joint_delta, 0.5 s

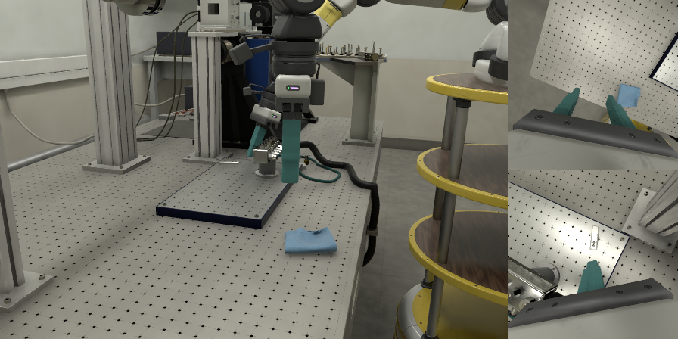R joints -2 77 11 69 -21 19 -19, 770 22 34, 28 23 -93, 64 -77 0, 0. L joints 62 55 26 69 -33 56 -18, 514 651 191, 0 0 -100, 20 -98 0, 59. Camera 371 1317 395, 28 -92 -29, -96 -29 1

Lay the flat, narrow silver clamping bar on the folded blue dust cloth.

R409511421390532571718533 L500499500502500499501500
